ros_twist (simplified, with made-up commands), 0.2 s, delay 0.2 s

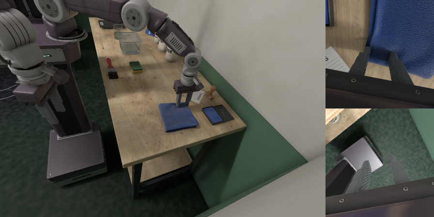R 381 126 153, 0 0 -100, 93 -36 0, 40. L 342 651 30, 4 7 -100, -11 -99 -8, 40. Camera 781 271 574, -58 36 -73, 37 92 15

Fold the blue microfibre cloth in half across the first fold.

right_twist: {linear: {x: 0.000, y: 0.000, z: 0.000}, angular: {x: 0.00, y: 0.00, z: 0.00}}
right_gripper: {position: 0.040}
left_twist: {linear: {x: -0.011, y: 0.015, z: 0.098}, angular: {x: 0.03, y: -0.08, z: 0.22}}
left_gripper: {position: 0.047}
